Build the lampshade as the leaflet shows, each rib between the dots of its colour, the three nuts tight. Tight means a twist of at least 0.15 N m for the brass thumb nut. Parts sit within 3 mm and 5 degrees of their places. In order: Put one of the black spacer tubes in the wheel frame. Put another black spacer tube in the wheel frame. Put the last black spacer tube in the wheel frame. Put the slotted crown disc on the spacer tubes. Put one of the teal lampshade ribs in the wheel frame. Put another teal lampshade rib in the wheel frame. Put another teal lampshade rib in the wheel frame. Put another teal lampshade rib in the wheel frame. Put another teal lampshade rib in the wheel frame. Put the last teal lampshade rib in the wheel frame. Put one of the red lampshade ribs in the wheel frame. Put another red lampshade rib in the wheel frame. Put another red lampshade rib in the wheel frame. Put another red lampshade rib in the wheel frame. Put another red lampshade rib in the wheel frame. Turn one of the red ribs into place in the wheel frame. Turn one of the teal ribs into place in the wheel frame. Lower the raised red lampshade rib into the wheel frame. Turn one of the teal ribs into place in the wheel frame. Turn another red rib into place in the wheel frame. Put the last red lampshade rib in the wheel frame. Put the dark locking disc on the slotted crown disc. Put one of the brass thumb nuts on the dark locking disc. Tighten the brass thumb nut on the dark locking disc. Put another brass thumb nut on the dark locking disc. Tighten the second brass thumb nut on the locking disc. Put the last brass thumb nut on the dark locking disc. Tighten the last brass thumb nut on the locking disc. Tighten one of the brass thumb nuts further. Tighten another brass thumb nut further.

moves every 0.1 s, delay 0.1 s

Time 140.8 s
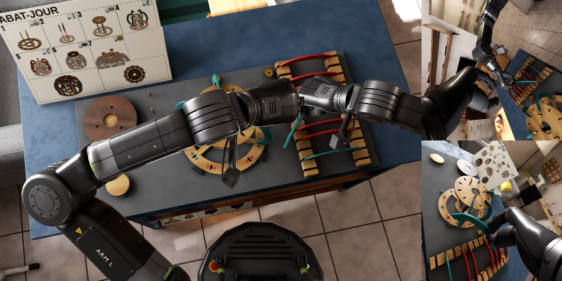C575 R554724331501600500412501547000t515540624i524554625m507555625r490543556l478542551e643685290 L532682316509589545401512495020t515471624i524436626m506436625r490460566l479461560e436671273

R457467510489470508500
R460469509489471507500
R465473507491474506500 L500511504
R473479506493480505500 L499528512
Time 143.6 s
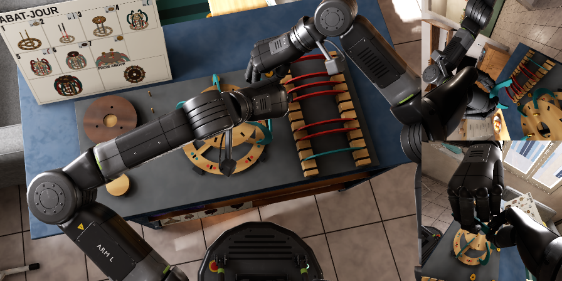C575 R530706336494597477401492492000t515540624i524554625m507555625r490543556l478542551e608683299 L531701325510588546401515493013t515468624i524440626m506439625r490460566l479461560e434681273

Lt500496500i500506500m500505500
Li500506500m500505500
Lt500496500i500505499m500505500
Lt500496500i499502499m500505500
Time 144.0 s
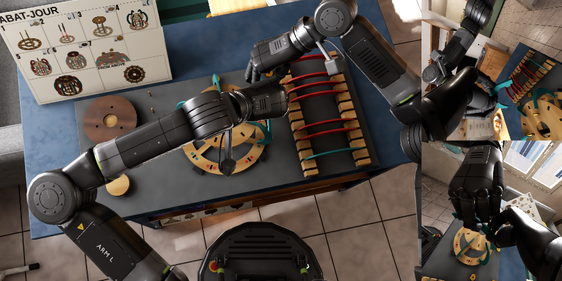C575 R530706336494597477401492492000t516539624i524554626m507554625r490543556l478542551e608683299 L531701325510588546401515493003t515464624i524447626m506445626r490460566l479461560e434681273

Lt500496499i499504499m500502499r500500499l500500499
Lt501490496i498507498m500504497r500500497l500500498
Lt502484493i498510496m499507495l501500497
Lt502483494r500500497
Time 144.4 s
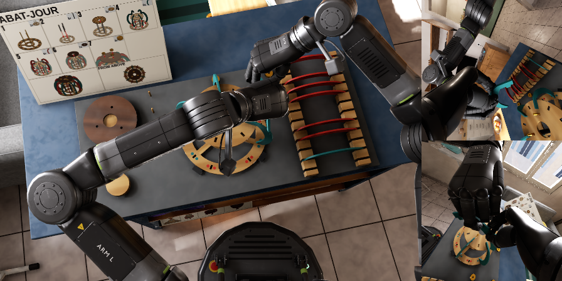C575 R530706336494597477401492492000t516539624i524554626m507554625r490543556l478542551e608683299 L531701325510588546401515493001t515463624i524448626m506447625r490460564l479461559e434681273

Lt502483494i497509496m499508496r500500497l501500497
Li497509497
L500499499r500500497l500500498
Lr499500497l500500498
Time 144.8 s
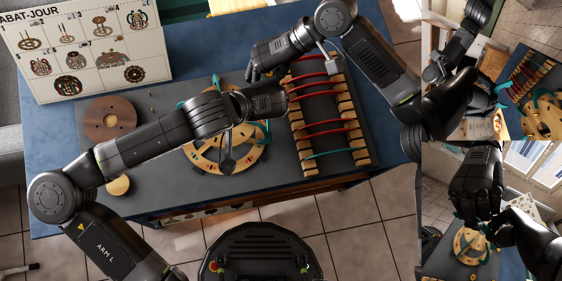C575 R530706336494597477401492492000t516539624i524554626m507554625r490543556l478542551e608683299 L531701325510588546401515493000t515463624i524448626m506447625r491460561l480461555e434681273

hold
Lr500499497l500499498
hold
Rt501509497i499495498m499496498
Rt501500500i500499500m500499500 Lr499499499l500499499
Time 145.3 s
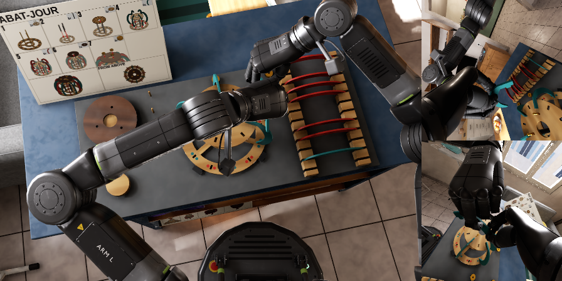C575 R530706336494597477401492492000t516539624i524555626m507554625r490543556l478542551e608683299 L531701325510588546401515493000t515463624i525449626m506447625r490459557l479460552e434681273

Rt500499500i500501500m500501500
Rt500499500i500502500m500502500
Rt500499500i500502500m500503500 Li497509496r500499499l500499499
Rt500498500i500503500m500503500
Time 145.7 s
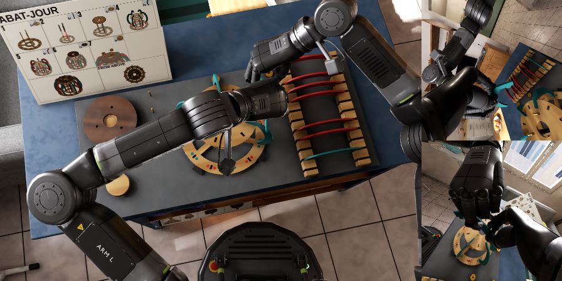C575 R530706336494597477401492492004t516537625i525557626m507556625r490543556l478542551e608683299 L531701325510588546401515493000t515463624i524449626m506447625r490458557l478459552e434681273

R501493500t500494500i499506500m500506500r500498504l501498502
R500482502r500499504l500499502
R506480507498506502500t499497500i499503500r500498507l500499504e500489499 L496499498500496500500
R518491512494516504500l500499503e524499498 L486500497499489499500
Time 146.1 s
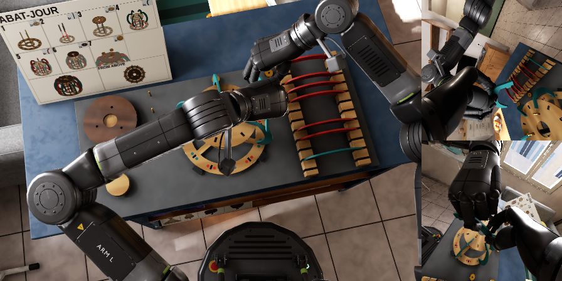C575 R530702337493597477401491493015t516532625i524562626m507562625r490542559l478541553e607680299 L531701325510588546401515492000t515463624i524449626m506447625r490458556l478458551e433681273

R531507515491526507500r500500503l501498504 L474501497499480499500
R538521514489532509500r500500502l501498503 L464503497498472499500
R541528514488534510500r500500502l501499504 L456502497497466498500
R540532512488534509500l500500502 L452504497497464498500e483497474
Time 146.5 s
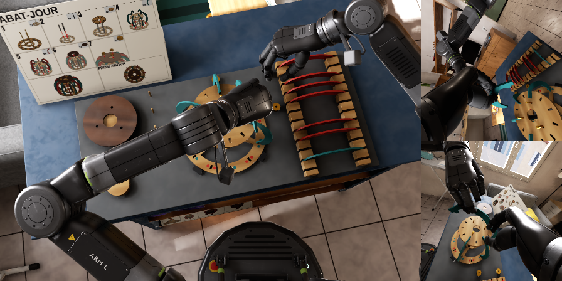C575 R542706343473592470407483532016t515532625i524563626m507562625r490541564l479539557e631690296 L518702324497589545409517461000t515463624i524449626m506447625r490458556l478458551e426681264

R538532512488534509500r500500502 L451504497497464498500e486496477
R538531512489534509500l500500501 L451503498497464498500
R539532512488535510500 L451504498497464499500
R539532512488535510500 L452505498497464499500
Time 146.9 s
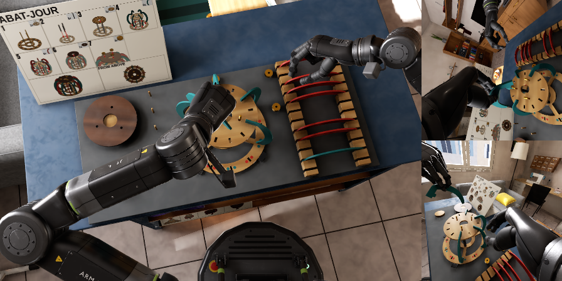C575 R557719349448582475437482575016t515532625i524563626m507562625r490541566l479539560e652698285 L496704323479591535441517421000t515463624i524449626m506447625r490458556l478458551e421681255

R535528510489531508500 L455506498497464497500
R526521507492523506500e521496483 L461510497497464495500
R516514504495515504500e512496490 L470517496498465492500
R507505502498507502500 L481523494500466489500
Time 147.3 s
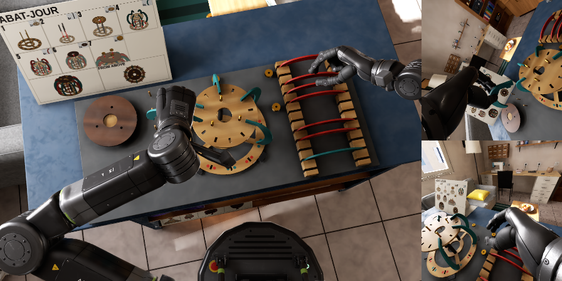C575 R569730354432572489473489596016t515532625i524563626m507562625r490541566l479539560e661699277 L478708322472594518490516402000t515463624i524449626m506447625r490458556l478458551e420682253

L494530492503468486500
L507537490505469483500e504511511
L517541489507471480500e508514515
L523543489508472479500e509516518
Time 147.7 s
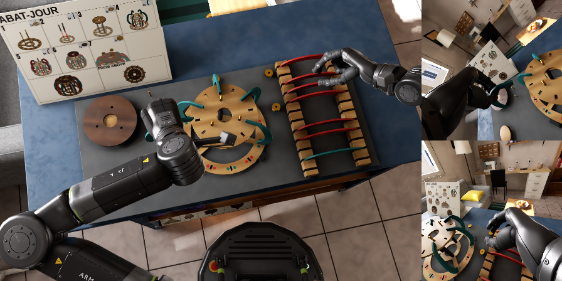C575 R570731354430571491476490597016t515532625i524563626m507562625r490541566l479539560e662699276 L478722318487598513538517409000t515463624i524449626m506447625r490458556l478458551e422687257

L523545490508476480500
L520547494508482482500
L514542497507488487500
L507528499
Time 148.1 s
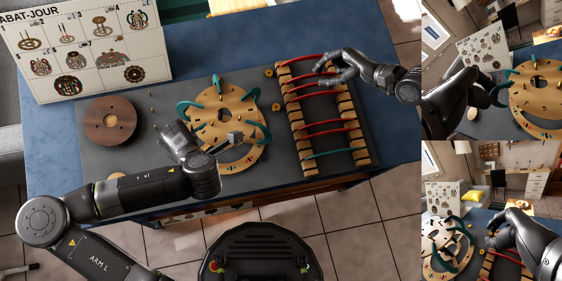C575 R570731354431571490476490597016t515532625i524563626m507562625r490541566l479539560e662699276 L487741316509597523567511427000t515463624i524449626m506447625r490458556l478458551e425697262

L502514499501499498500
hold
hold
hold
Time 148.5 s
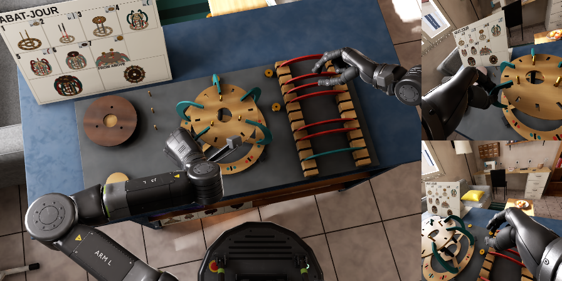C575 R570731354431571490476490597016t515532625i524563626m507562625r490541566l479539560e662699276 L488747316512596525570511429000t515463624i524449626m506447625r490458556l478458551e425699262

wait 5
L500499499
R499499499 L499499499
hold
R499499499
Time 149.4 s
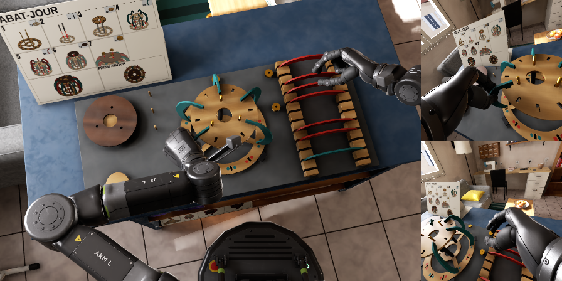C575 R570731354431571490476490597016t515532625i524563626m507562625r490541566l479539560e661699277 L488747316511596525570510429000t515463624i524449626m506447625r490458556l478458551e425699262

hold
hold
L500500499499496499500
L500501499499493497500t503482494m500507497r500499500
L500501499499494498500
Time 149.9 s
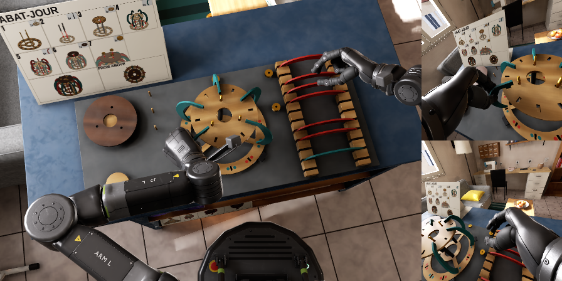C575 R570731354431571490476490597016t515532625i524563626m507562625r490541566l479539560e661699277 L488747316512596525572509431000t515463624i524449626m506447625r490458556l478458551e426699263

hold
hold
hold
hold
hold
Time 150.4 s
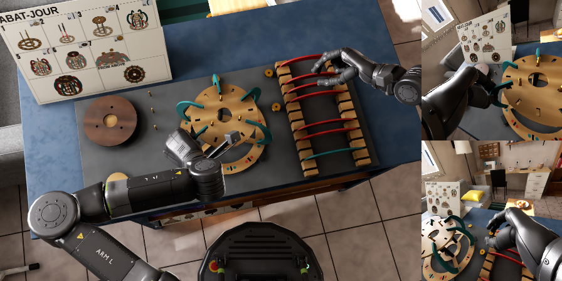C575 R570731354431571490476490597016t515532625i524563626m507562625r490541566l479539560e661699277 L488748316512596525575508434000t515462624i524449626m506446626r490457556l478458551e426700263

hold
L501499499499499501500
L501500499
L501501499499499501500
L500501499
L500501499
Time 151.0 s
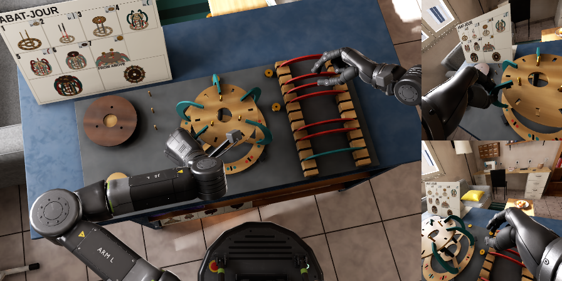C575 R570731354431571490476490597016t515532625i524563626m507562625r490541566l479539560e661699277 L488748316511597524575508435000t515462624i524449626m506446626r490457556l478458551e427700264

L500502499
L500502499
L500501499
L500501499
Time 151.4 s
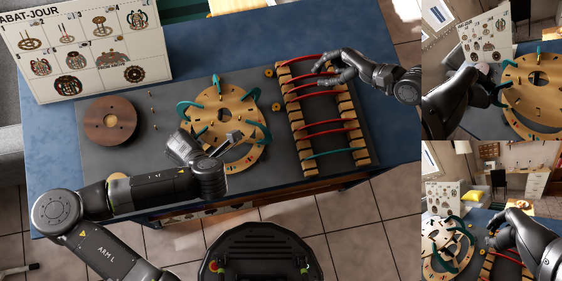C575 R570731354431571490476490597016t515532625i524563626m507562625r490541566l479539560e661699277 L488749316510597524576508435000t515462624i524449626m506446626r490457556l478458551e427701265

hold
hold
hold
hold
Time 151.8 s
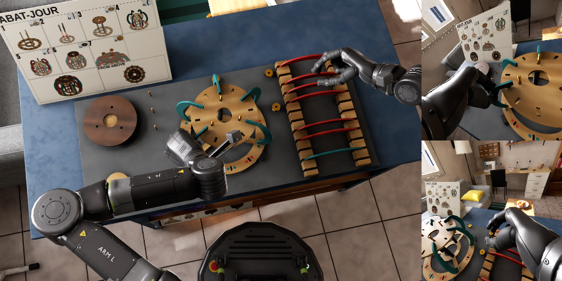C575 R570731354431571490476490597016t515532625i524563626m507562625r490541566l479539560e661699277 L488750316510597523575508435000t515462624i524449626m506446626r490457556l478458551e427701264

hold
hold
L501501499
L501503499
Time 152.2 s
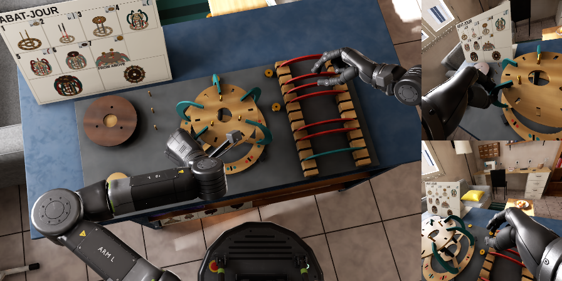C575 R570731354431571490476490597016t515532625i524563626m507562625r490541566l479539560e661699277 L488750316510597523576508435000t515462624i524449626m506446626r490457556l478458551e427701265

L500503499
L500502499t503487495i498507497m500506496
Lt501495499i499502499m500502499
Lt500501500i500499500m500499500
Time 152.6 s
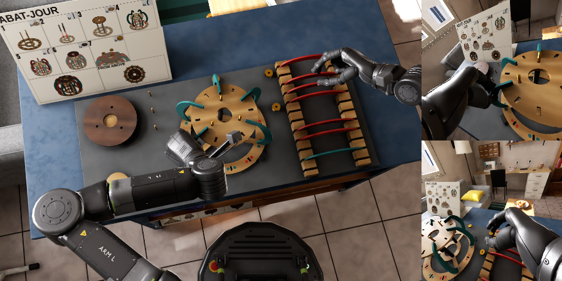C575 R570731354431571490476490597016t515532625i524563626m507562625r490541566l479539560e661699277 L488751316510597524576508435000t515463624i524448626m507446625r490457556l478458551e427702264

Lt500501500i500499500m499499500
L500500499t500502500i500498500m500498500
Lt500502500i500498500m500498500
Lt500505500i500493500m500494500r500501501l500501501
Lt500506500i500490500m500493500r500500503
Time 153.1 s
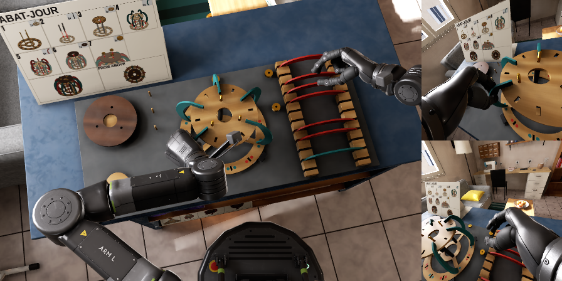C575 R570731354431571490476490597016t515532625i524563626m507562625r490541566l479539560e661699277 L488752316510597523575508435006t515466624i524445626m506443626r490457556l478458551e427702264

Lt500503500i499492500r500501504l501502505
Lr500503504l501501504
R502500496501500498500i500499500m500499500 L499495498r500502505l501502504
R505504489502501492500 L498485496r500500504l500500504e496490498
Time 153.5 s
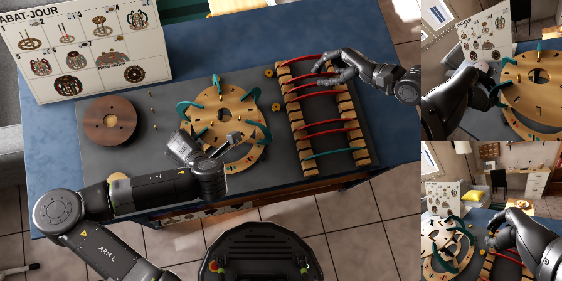C575 R570731354431571490476490597016t515532625i524563626m507562625r490541566l479539560e662699276 L488752316510597523575508435018t515470624i524436626m506437626r490460561l479460555e427701264

R508510479504502485500 L496471495r500499503l500500504
R511516468506503477500 L495456494r500500502l500500502
R514520462508503472500 L498448495500502500500t500501500m500499500r500500502
R516522461508503471500 L506447500501506499500r500501501
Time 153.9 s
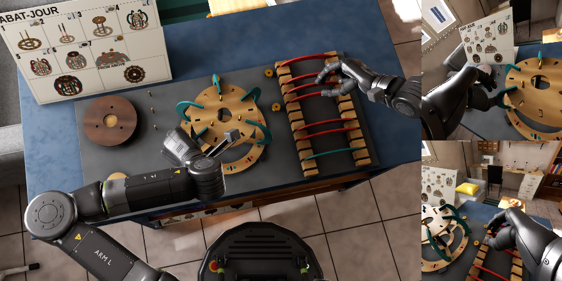C575 R574737345451587498477489597015t515532625i524562626m507561625r490541566l479539560e666692273 L486738314511597524575508435018t515470624i523436626m506437626r490459565l478461559e425694263

R516523461508503470500 L517452506501512497500e502478503
R515523462508504470500 L531462512502520495500
R514524462508504470500 L540471517504526493500
R515527461508503469500e485503516 L545476519504530492500
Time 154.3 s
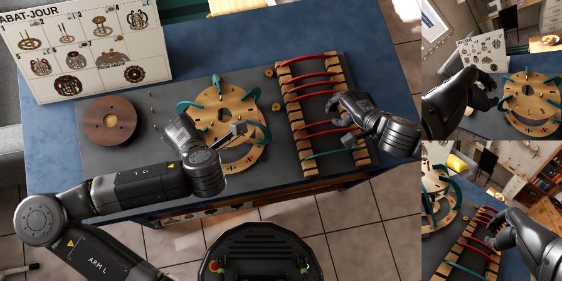C575 R582747329491599511477487597015t515532625i524562626m507561625r490541566l479539560e666692273 L496720317520595523560506420020t515471624i523436626m506436626r490460566l478461559e426688265

R513528465507503472500 L546478519504530492500
R510531474505502479500 L546478519505530492500
R507533483503501486500 L546478519505531492500
R504528491501501493500 L547478519505531492500
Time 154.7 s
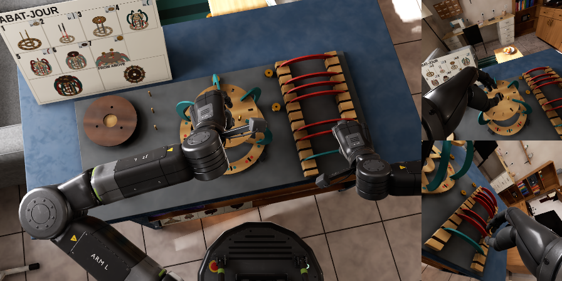C575 R588760317525595520476486596015t515532625i524562626m507561625r490541566l479539560e659698279 L515710325539591515521507403020t515471624i523436626m506436626r490460566l478461559e430688269

R501520497 L544479518504528492500e513501516
R500510499500500499500 L535484514503522494500
L523488510503515495500
L511495504
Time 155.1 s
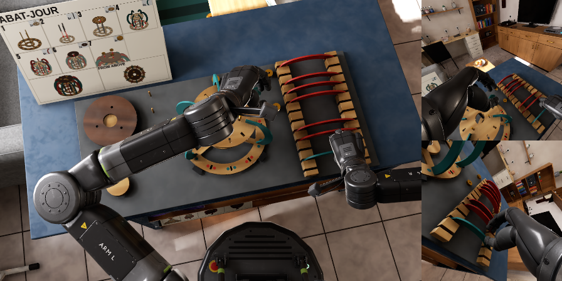C575 R589767316529594520476486596015t515532625i524562626m507561625r490541566l479539560e657701280 L532703332550587502485511402020t515471624i523436626m506436626r490460566l478461559e436688276

L503498500501502499500
hold
hold
hold
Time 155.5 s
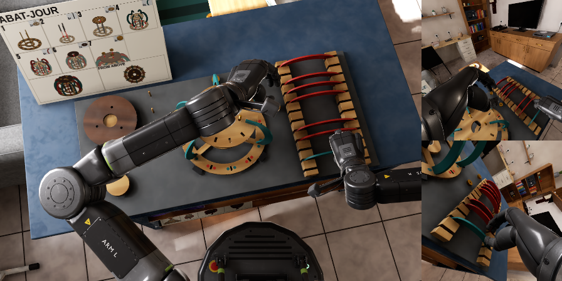C575 R589767316529593520476486596015t515532625i524562626m507561625r490541566l479539560e657701280 L534702332551586501482512402020t515471624i523436626m506436626r490460566l478461559e436688276

hold
hold
L500500499
hold
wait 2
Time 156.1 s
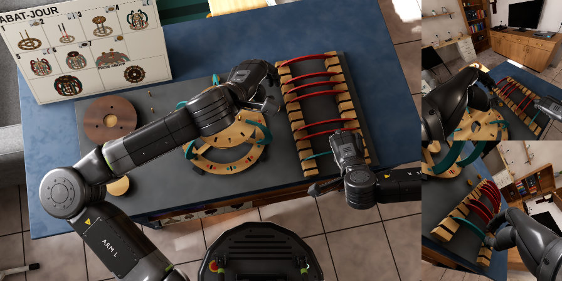C575 R589767316529594520476487596015t515532625i524562626m507561625r490541566l479539560e657701280 L534702332551586501482512402020t515471624i523436626m506436626r490460566l478461559e436689276

R501506499
R502513500
R502516500e498506501
R501515499t500504500i500496500m500497500
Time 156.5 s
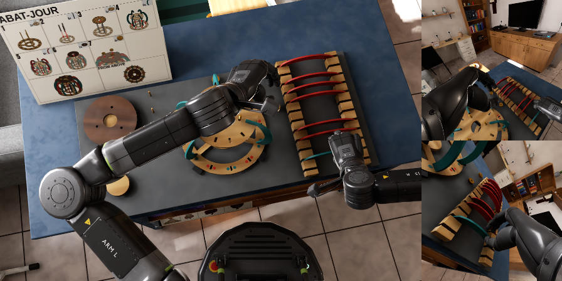C575 R590771316529594520476487596015t515532625i524562626m507561625r490541566l479539560e657703280 L534702332551586501482512402020t515471624i523436626m506436626r490460566l478461559e436689276

R500508499t500506500i500494500m500495500
Rt500506500i500493500m500495500
R500499499t500506500i500493500m500494500 L500499498
Rt500506500i500494500m500494500
